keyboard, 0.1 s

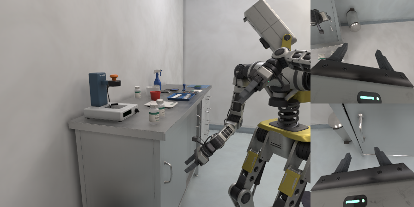R 161 573 1050, -70 70 13, 14 -4 99, 70. L 332 158 807, -70 71 -7, -33 -41 -85, 83. Camera 1257, 0 21 98, 100 2 0

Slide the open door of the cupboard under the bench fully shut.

R> d2 r1 s1
